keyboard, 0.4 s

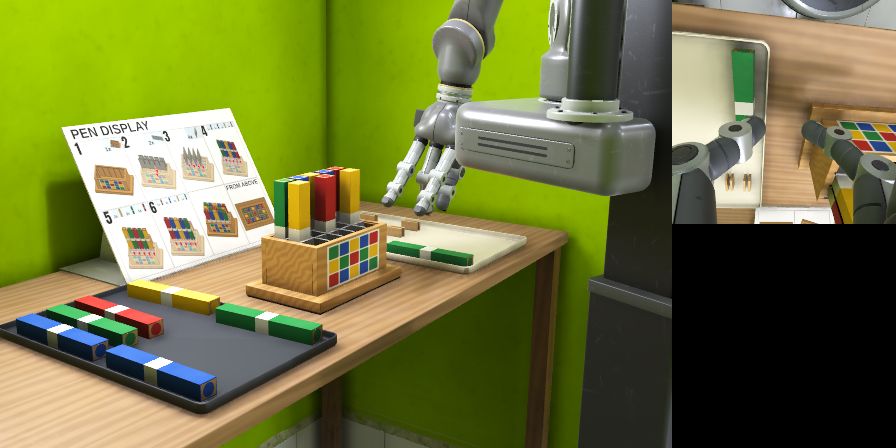R 177 298 1384, -14 99 3, -54 -5 -84, 34, tips 0 -30 176, 30 122 159, 0 27 178, -30 122 159. Base. Camera 433, 0 24 97, 100 0 0

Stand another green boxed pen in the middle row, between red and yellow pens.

> d51 f48 w18 q1
